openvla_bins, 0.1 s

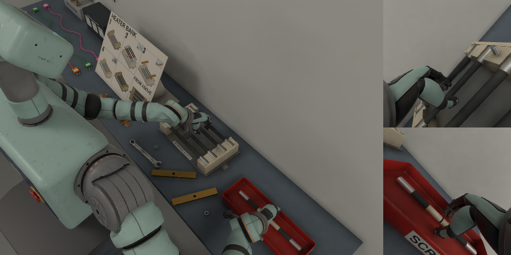R 244 293 1033, 21 49 84, 75 -64 19, 33, tips 13 13 105, 17 59 105, 3 59 105. L 42 9 1241, 13 57 81, -81 53 -25, 27, tips 13 -20 104, 17 -59 106, 4 -59 105. Base. Camera 1011, -1 -64 -77

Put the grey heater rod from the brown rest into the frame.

128 121 120 128 128 128 108 128 132 128 128 128 128 128 128 128 128 123 122 128 128 128 86 128 128 128 128 128 128 128 128 128 128 128 128
